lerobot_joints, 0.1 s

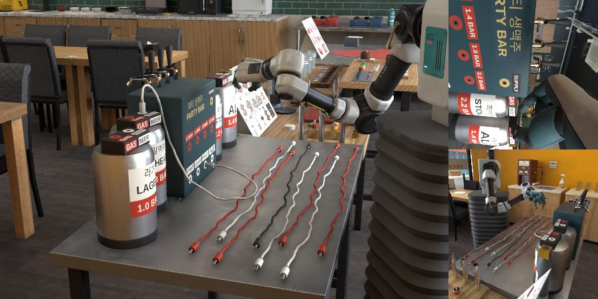R joints 3 33 120 -31 -87 3, 395 -508 290, -10 -83 -55, 94 -26 22, 11, tips 15 28 125, 15 65 125, 6 43 74, -10 40 66, -21 39 59. Torso joints 360. Base. Camera 808 1171 630, -19 -93 -30, -98 20 0
{"j1.pos": 3.0, "j2.pos": 33.1, "j3.pos": 120.1, "j4.pos": -31.1, "j5.pos": -86.7, "j6.pos": 3.0, "grip.pos": 11, "thumb_x.pos": 14.7, "thumb_y.pos": 28.4, "thumb_z.pos": 124.6, "index_x.pos": 15.3, "index_y.pos": 65.3, "index_z.pos": 125.4, "middle_x.pos": 6.3, "middle_y.pos": 43.1, "middle_z.pos": 74.4, "ring_x.pos": -10.1, "ring_y.pos": 40.4, "ring_z.pos": 66.0, "little_x.pos": -21.5, "little_y.pos": 38.9, "little_z.pos": 59.5, "t1.pos": 360.0, "forward.pos": 0.0, "left.pos": 0.0, "turn_left.pos": 0.0}

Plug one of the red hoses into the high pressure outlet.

{"j1.pos": 3.1, "j2.pos": 32.9, "j3.pos": 120.2, "j4.pos": -31.2, "j5.pos": -86.7, "j6.pos": 2.8, "grip.pos": 11, "thumb_x.pos": 14.8, "thumb_y.pos": 29.0, "thumb_z.pos": 124.7, "index_x.pos": 15.2, "index_y.pos": 65.2, "index_z.pos": 125.4, "middle_x.pos": 6.3, "middle_y.pos": 43.9, "middle_z.pos": 75.1, "ring_x.pos": -10.1, "ring_y.pos": 40.4, "ring_z.pos": 65.9, "little_x.pos": -20.9, "little_y.pos": 38.9, "little_z.pos": 58.8, "t1.pos": 360.0, "forward.pos": -0.8, "left.pos": 0.0, "turn_left.pos": -4.7}
